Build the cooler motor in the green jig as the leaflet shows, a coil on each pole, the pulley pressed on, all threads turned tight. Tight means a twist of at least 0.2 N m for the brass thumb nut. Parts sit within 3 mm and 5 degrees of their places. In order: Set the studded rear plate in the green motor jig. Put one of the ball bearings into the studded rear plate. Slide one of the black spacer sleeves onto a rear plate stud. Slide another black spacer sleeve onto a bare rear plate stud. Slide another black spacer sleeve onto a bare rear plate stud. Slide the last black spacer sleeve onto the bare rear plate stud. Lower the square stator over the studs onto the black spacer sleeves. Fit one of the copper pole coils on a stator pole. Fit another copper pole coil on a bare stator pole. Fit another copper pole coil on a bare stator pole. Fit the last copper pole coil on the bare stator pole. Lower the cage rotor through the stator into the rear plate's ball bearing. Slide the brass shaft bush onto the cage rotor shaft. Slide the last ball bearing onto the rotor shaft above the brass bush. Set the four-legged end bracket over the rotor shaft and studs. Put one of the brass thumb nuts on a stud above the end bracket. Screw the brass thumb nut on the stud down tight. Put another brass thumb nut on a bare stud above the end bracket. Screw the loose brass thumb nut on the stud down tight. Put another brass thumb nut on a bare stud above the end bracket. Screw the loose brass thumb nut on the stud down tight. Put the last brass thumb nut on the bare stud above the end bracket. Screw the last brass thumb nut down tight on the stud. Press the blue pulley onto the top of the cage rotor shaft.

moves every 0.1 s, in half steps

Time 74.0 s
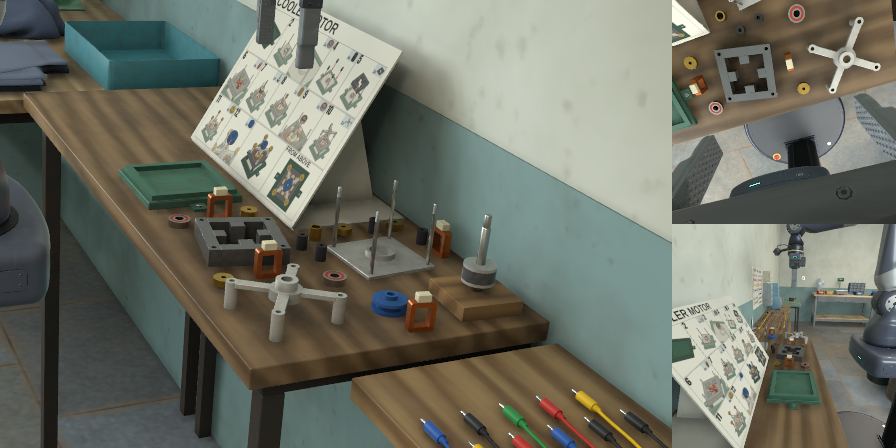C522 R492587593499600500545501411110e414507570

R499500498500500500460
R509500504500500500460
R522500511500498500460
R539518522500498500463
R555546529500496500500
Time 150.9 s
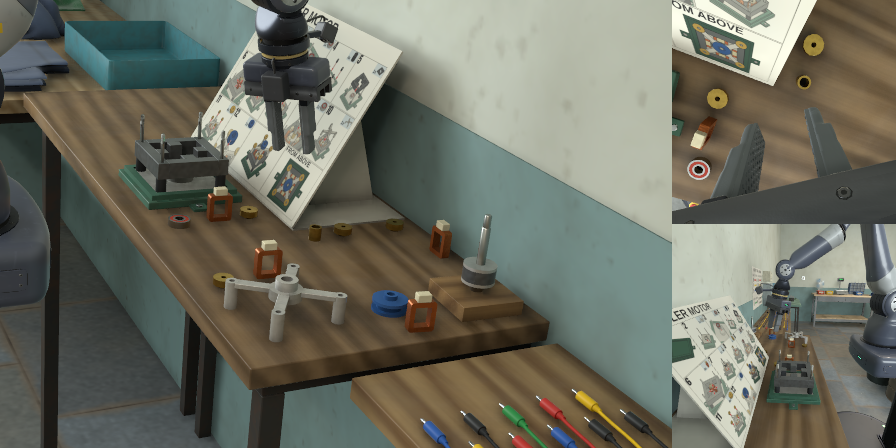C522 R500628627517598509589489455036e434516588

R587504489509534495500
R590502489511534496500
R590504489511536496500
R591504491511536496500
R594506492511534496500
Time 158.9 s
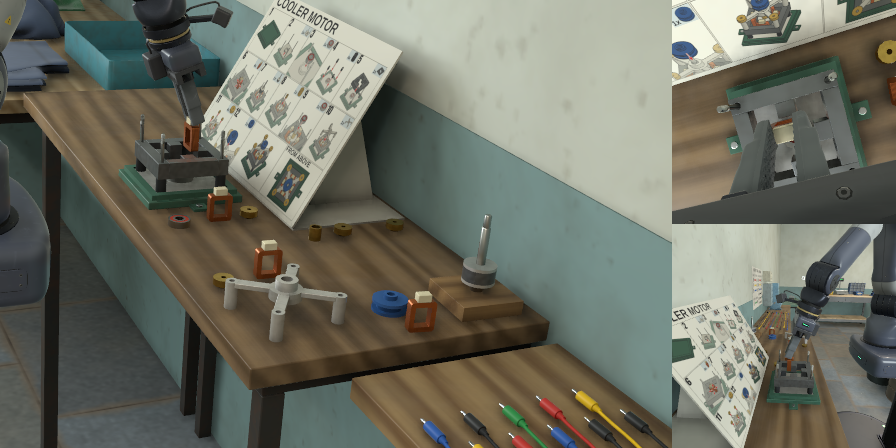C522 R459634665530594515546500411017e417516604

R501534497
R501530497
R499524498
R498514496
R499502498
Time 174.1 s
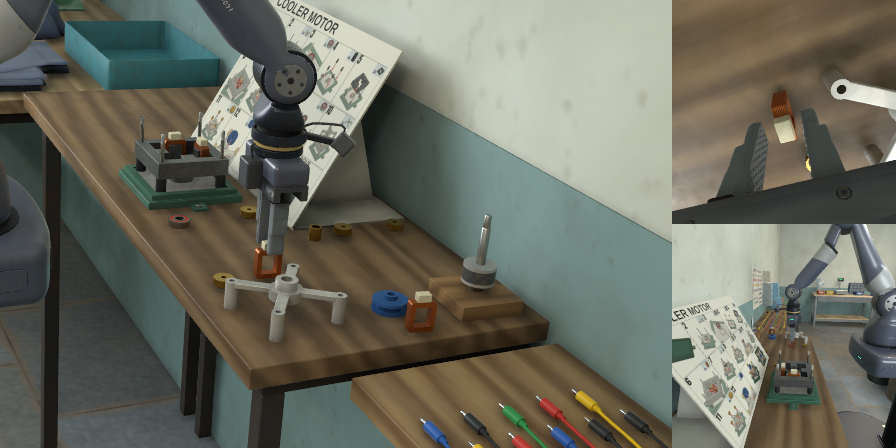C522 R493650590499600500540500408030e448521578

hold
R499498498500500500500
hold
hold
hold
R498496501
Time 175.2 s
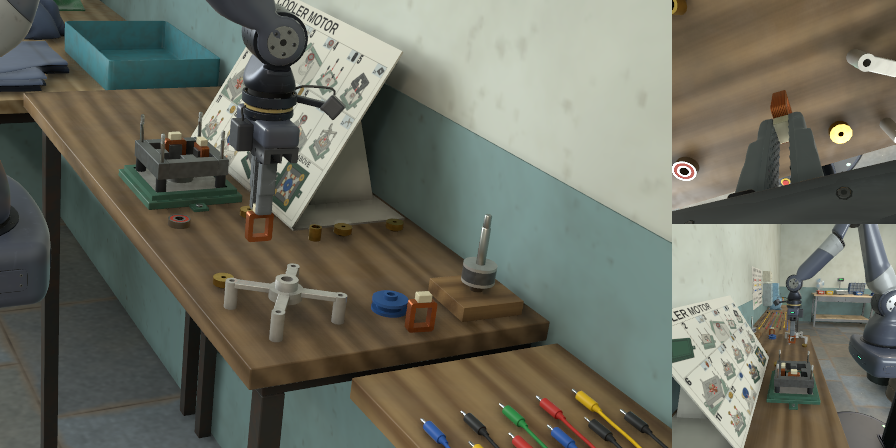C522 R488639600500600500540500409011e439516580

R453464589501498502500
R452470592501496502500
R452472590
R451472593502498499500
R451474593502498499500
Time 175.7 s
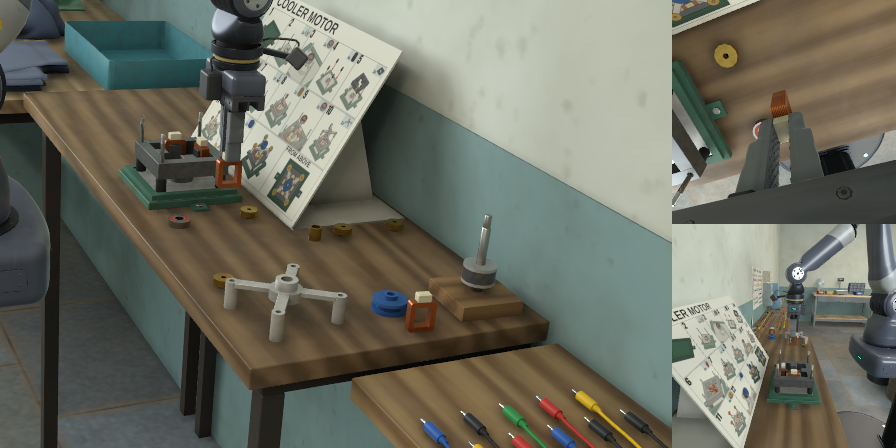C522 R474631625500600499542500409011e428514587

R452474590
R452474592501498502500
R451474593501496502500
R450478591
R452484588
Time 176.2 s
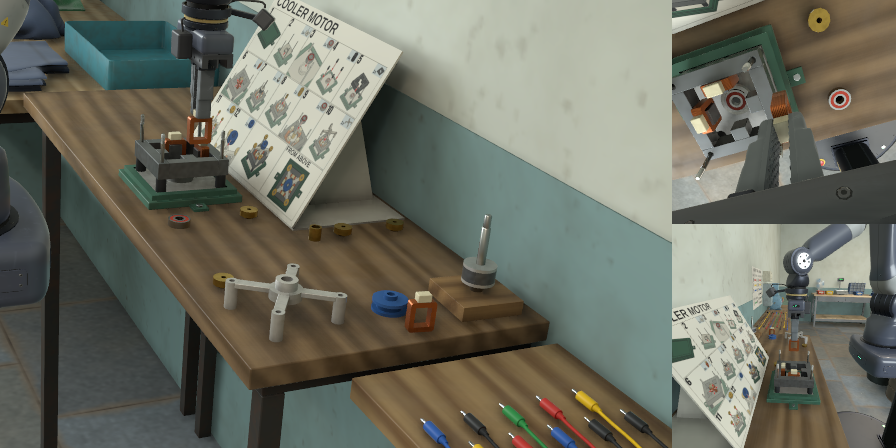C522 R461625650499600499544499410011e422514596

R458494578502498499500
R475512550
R488526520
R499518503501500502500
R501506497
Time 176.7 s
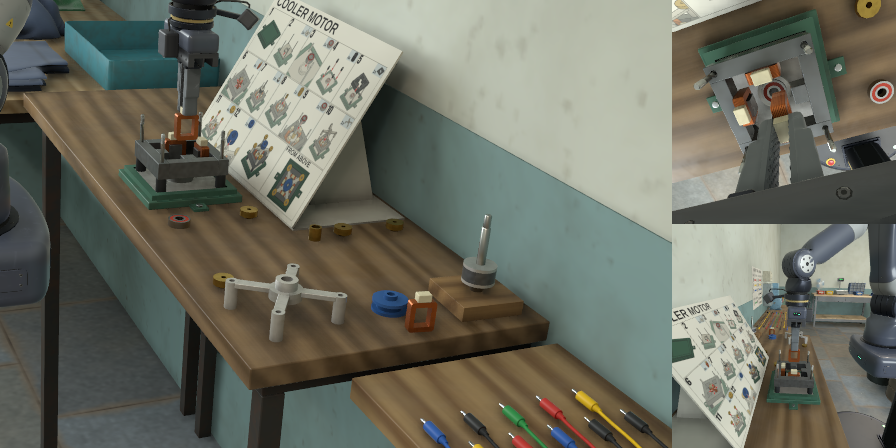C522 R456629660499600500545500411011e422517603

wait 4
R500498496
hold
hold
R501498497
hold
hold
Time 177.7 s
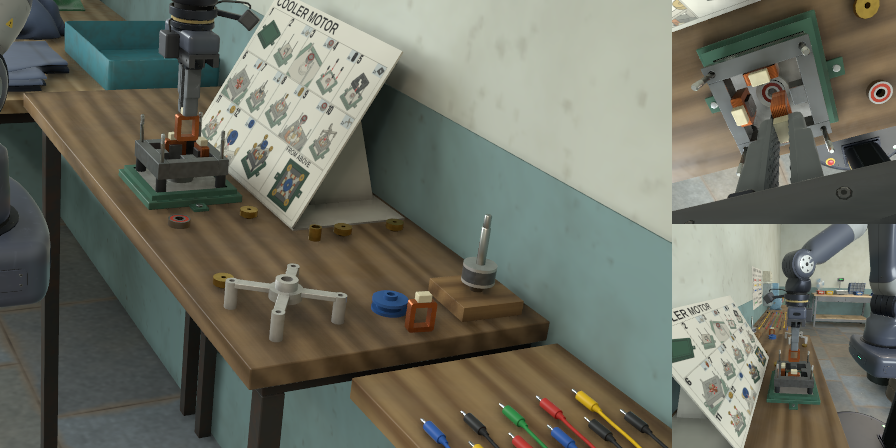C522 R457629659499600500545500411011e422517603

R499508498
R499520498
R499528498
R499532498
R499536498
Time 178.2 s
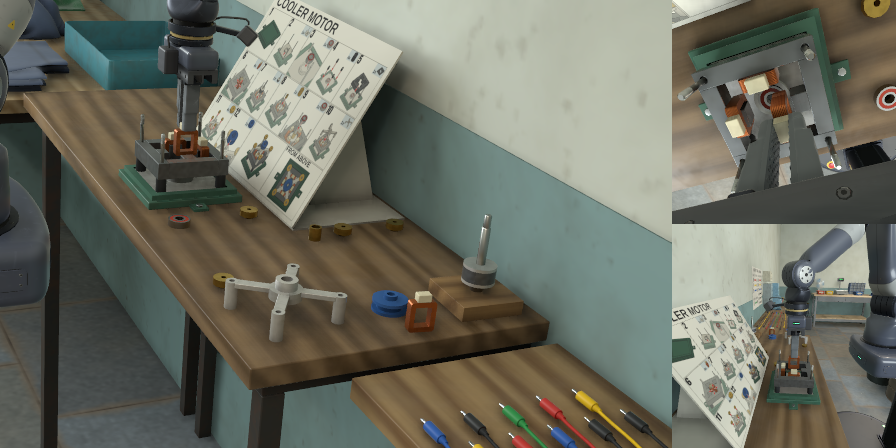C522 R456635659499600499545500411011e424519606

R499534498
R499530498
R499522498
R500512496
hold
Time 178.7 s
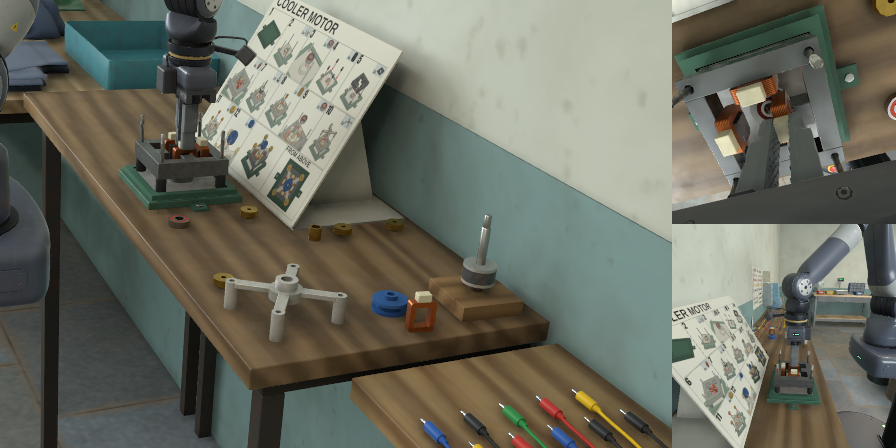C522 R456642659499600499545500411011e426522610

hold
hold
R502498495
R504498491
R504498491
R504498491
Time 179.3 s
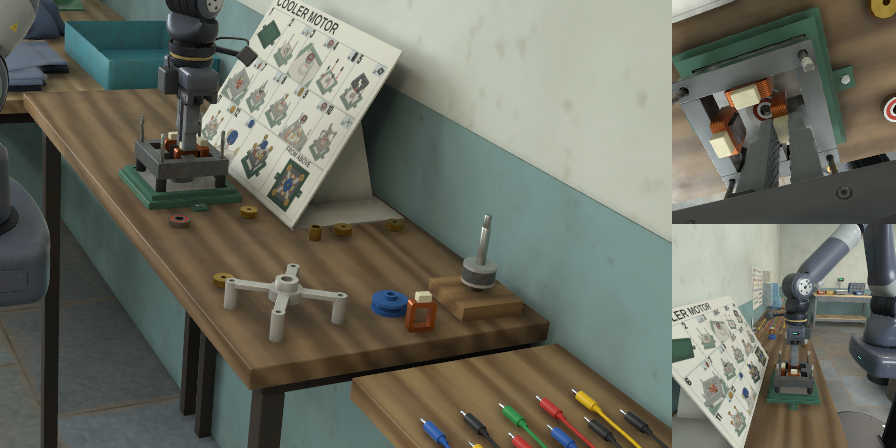C522 R457642658499600500545500411011e426522609

R502498492
hold
hold
hold
R502498495
R503498489
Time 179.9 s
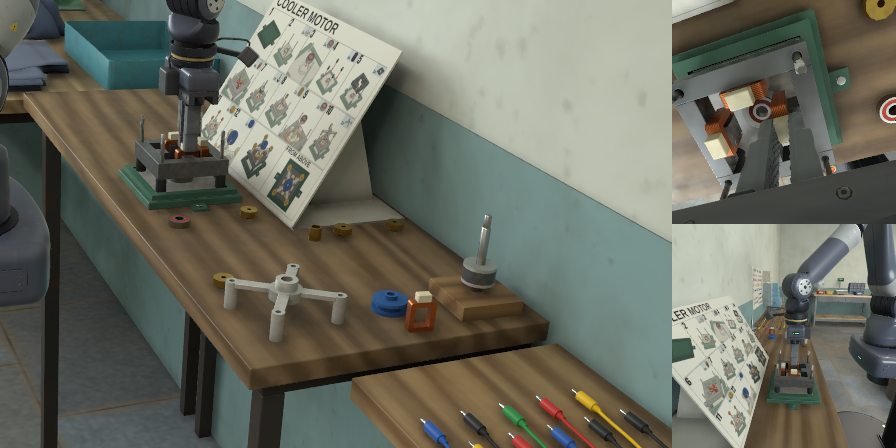C522 R457642657499600500545500411011e426522609

R506498485
R505498488
R502498492
hold
hold
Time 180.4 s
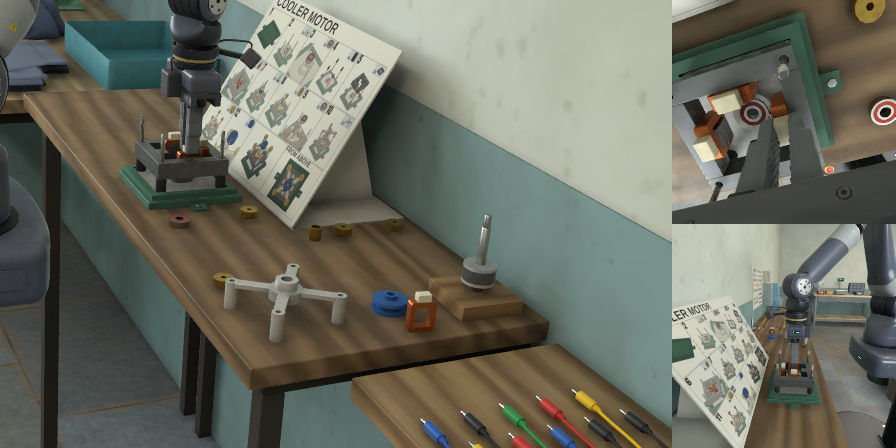C522 R458642655499600500545500411011e427521607

R501498497500500500510
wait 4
R499500498
hold
hold
hold
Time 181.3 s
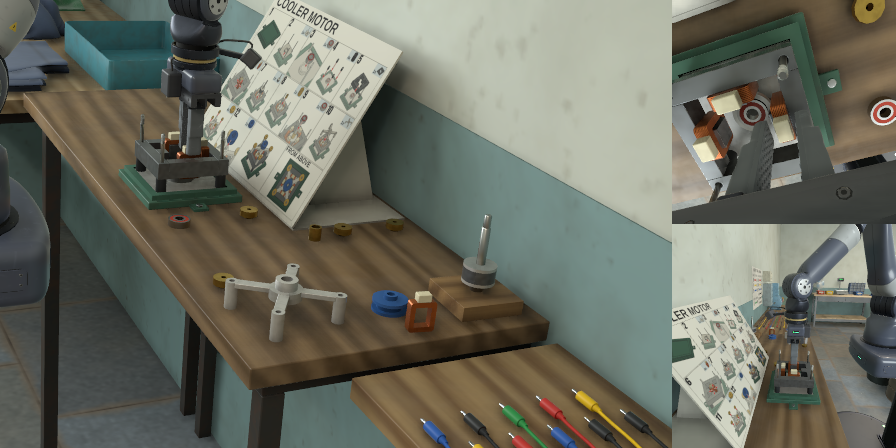C522 R458642655499600500545500411021e427521608

R499478498
R503456494
R521448475
R541456450500502500509
R558472432
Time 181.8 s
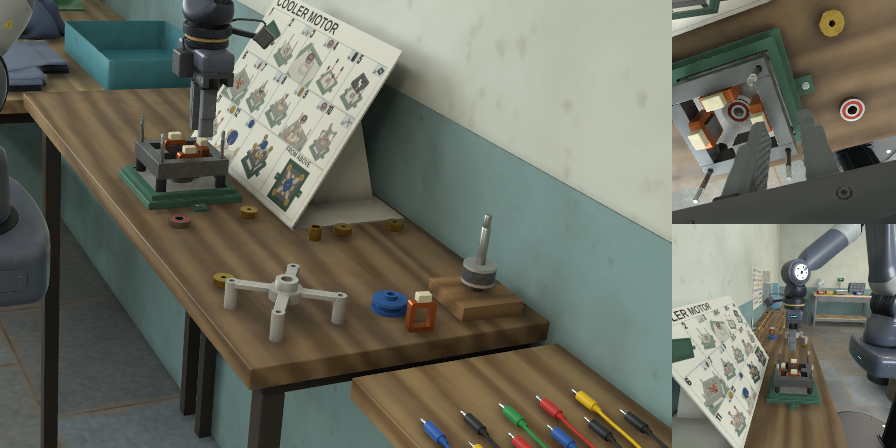C522 R465632648499600500545500410029e425517600

R569488421500502500500
R571500418500504500500
R572502415
R570504416499504498500
R569506419499504498500
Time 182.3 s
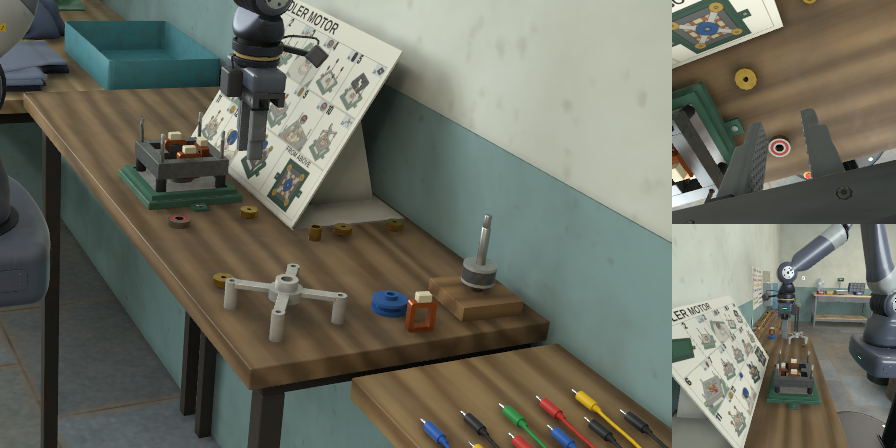C522 R484632626499600500542501409030e433516591

R570506420500504500500
R571506418500504500500
R571506418499504498500
R570508416497504499500
R569508419497504499500
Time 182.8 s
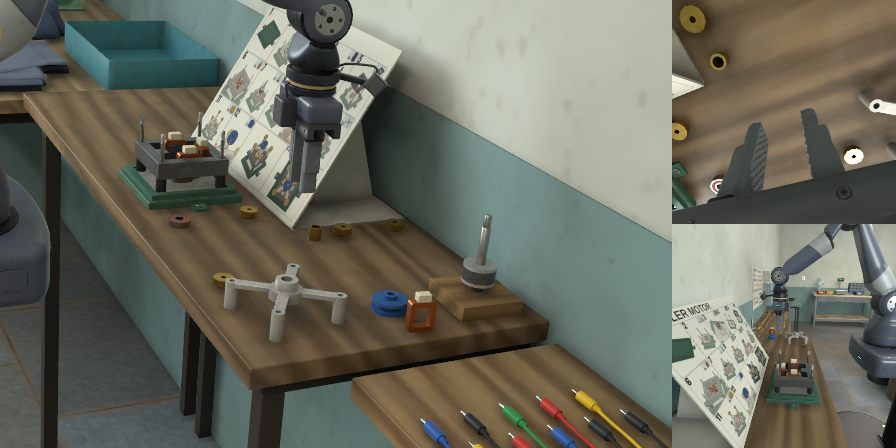C522 R504634605499600500538501408030e443520583

R571506418499504498500
R573506417
R569506419500504500500
R569508421500504500500
R569508421499504498500
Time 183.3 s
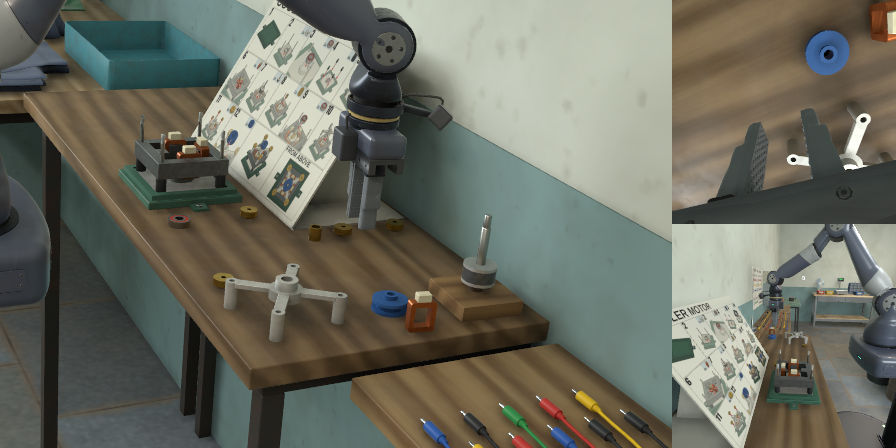C522 R523636583499600501535501406030e456527574

R571510418499504498500
R569512419
R567518422500502500500
R557522433500504500500
R536528457499502498500
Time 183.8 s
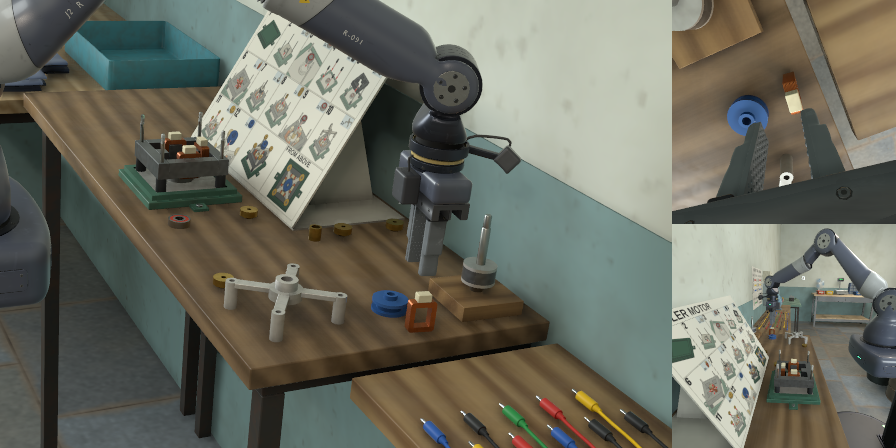C522 R541641563499600501532502405030e468539564

R514530481
R503518496
hold
R498498501
hold
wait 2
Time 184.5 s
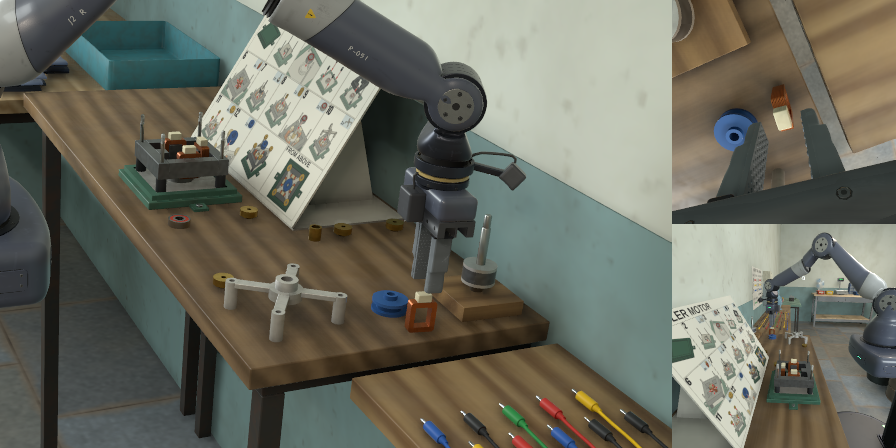C522 R542645562499600501533501405030e471542563

R496498502
hold
hold
hold
R498510501
R498522501500502500500
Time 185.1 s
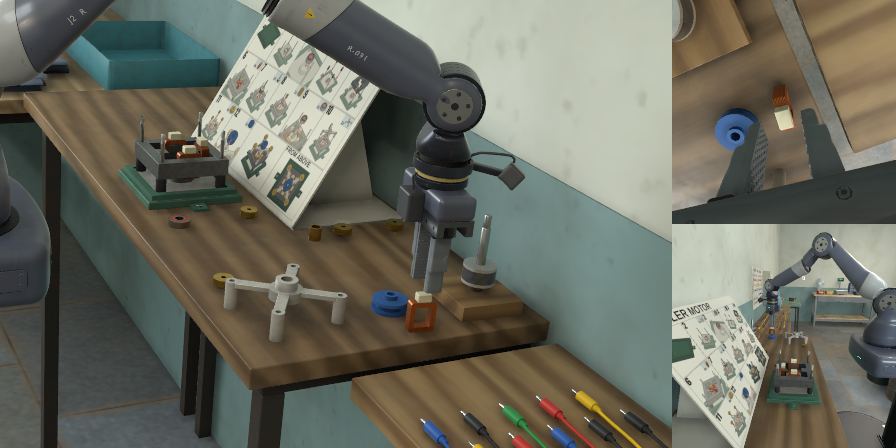C522 R542646562499600501533501405030e471542563

R497524499
R497520499
hold
hold
hold
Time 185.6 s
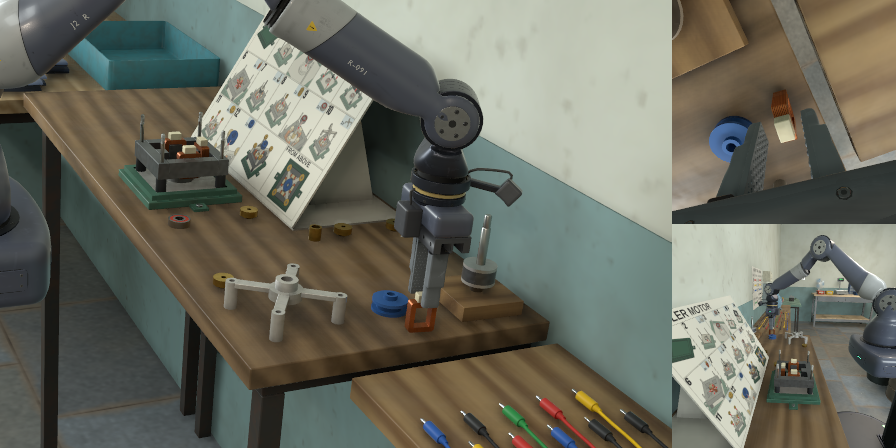C522 R542650562499600501532501405030e472544563

R499498498500500500470
hold
hold
hold
hold
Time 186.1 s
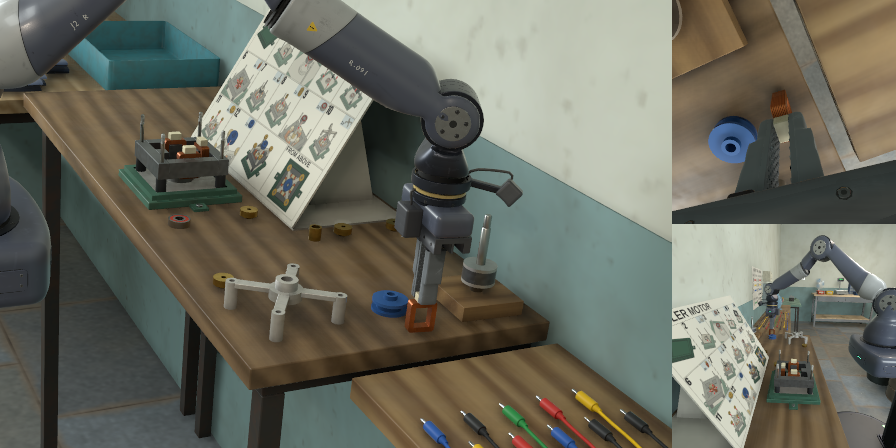C522 R542650562499600501532501405011e472544563

hold
R498488501
R496468502
R485450515500508500500
R463442536500518500500
R445448558500522500500
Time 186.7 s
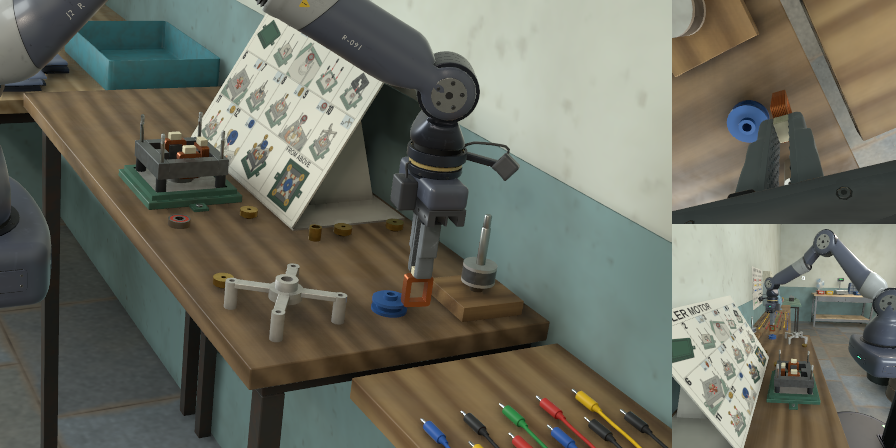C522 R539641566499600501526501403011e467538565

R436456570500526500500
R429466575500530500500
R429472578500530500500
R427478579501530502500
R427482579501532502500
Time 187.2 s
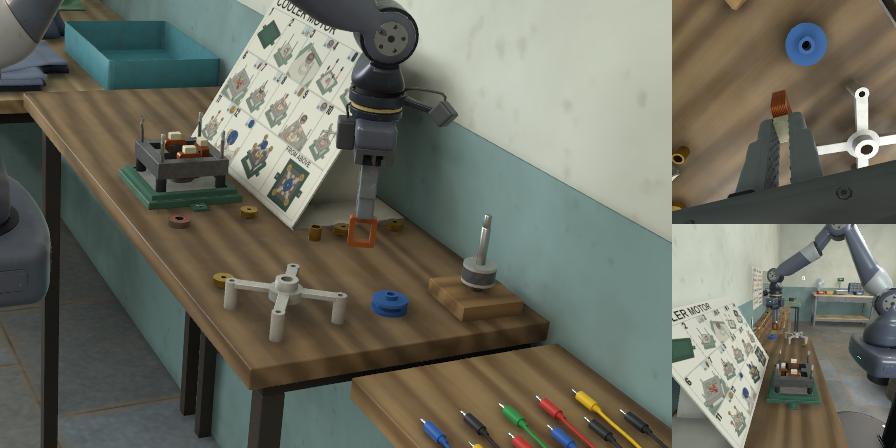C522 R520632586499600500499500400011e453525574

R429482578500534500500
R427484579500534500500
R429486575503534501500
R429486578503536501500
R429484575500534500500
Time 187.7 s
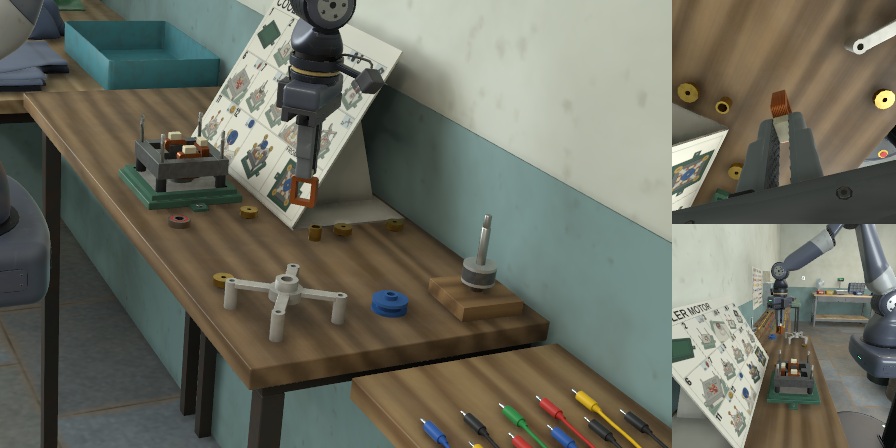C522 R501629607499600500467500406011e440517582

R429484578500534500500
R429486578501534502500
R429486578503536501500
R429486575502534499500
R429486575500534500500
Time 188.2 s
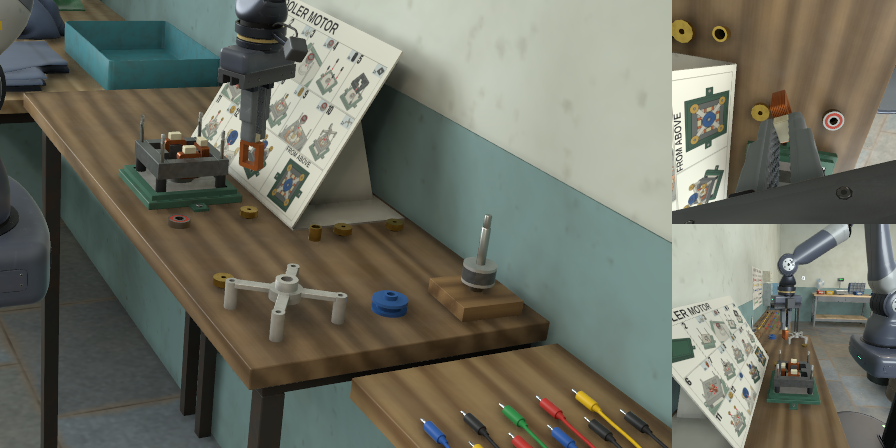C522 R481625628500600500439500421011e428514588

R429486578501534502500
R429488578501532502500
R429490578501530502500
R429494578502530499500
R431500574502528499500
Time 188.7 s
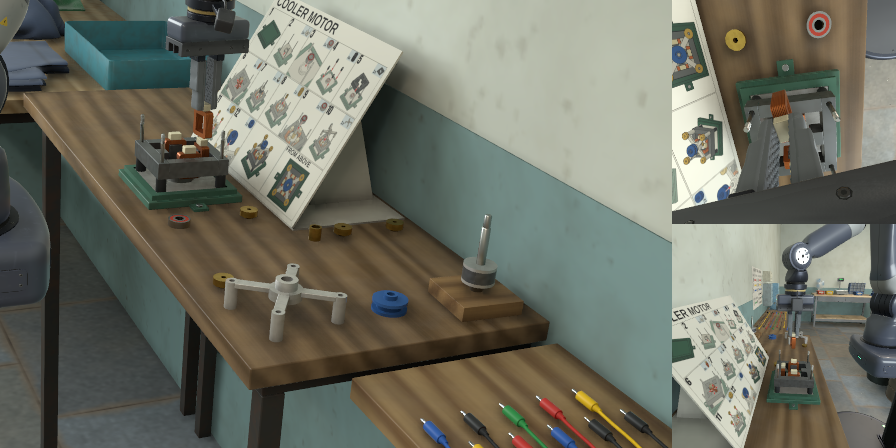C522 R462622650500600499418499442011e421514596

R436510570501524502500
R452520554501518502500
R477530524501510502500
R494526506
R501512497
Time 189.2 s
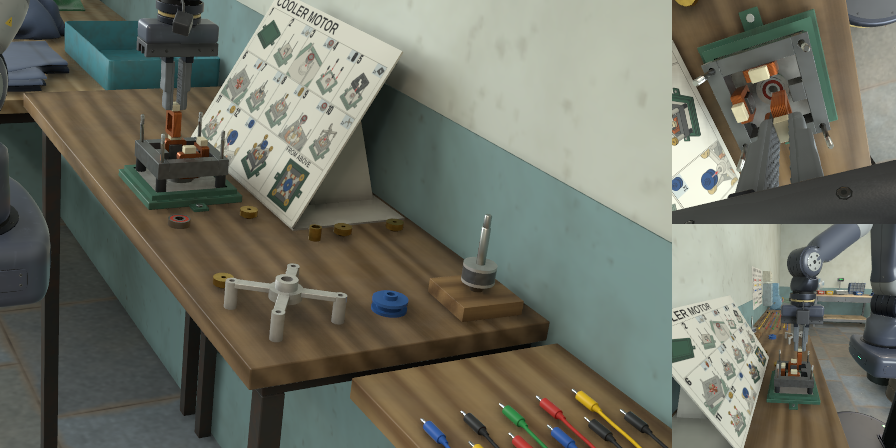C522 R451628661499600499411499454011e420517604

hold
hold
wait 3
R503498496
hold
hold
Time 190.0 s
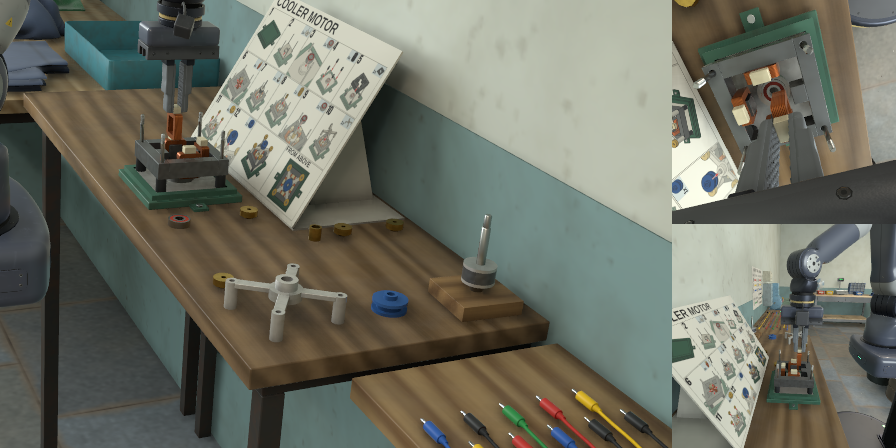C522 R452629661499600499411499454011e420517604

hold
R499510498
R498522496501500497500
R499530498
R499532498500500500500
R499534498
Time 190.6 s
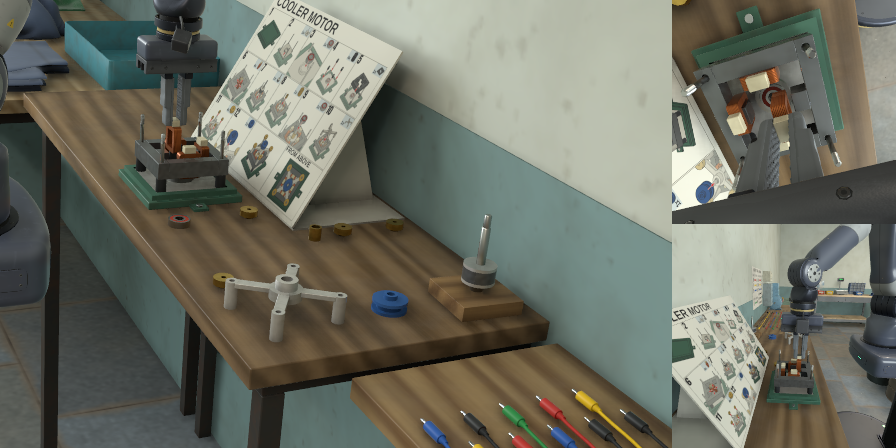C522 R452635661500600499411499454011e421519607

R501532497
R501528497
R499524498
R498514496
hold
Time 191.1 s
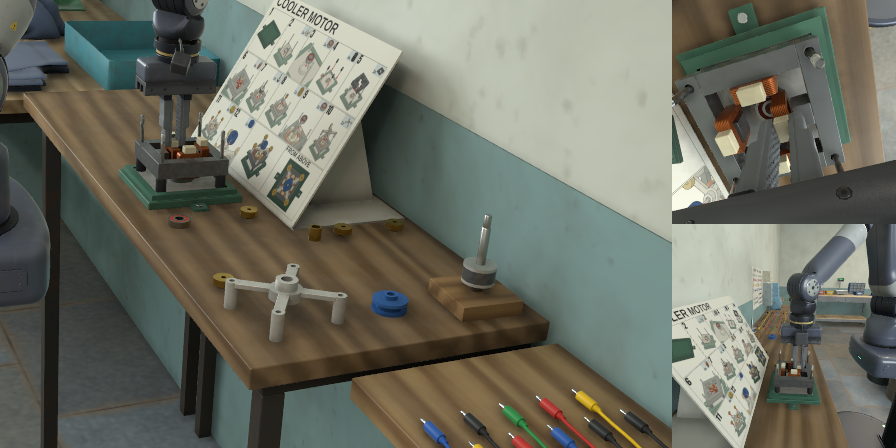C522 R451642661500600499411499454011e424522611

hold
hold
R496498497
R493498495
R492498493
R492498493
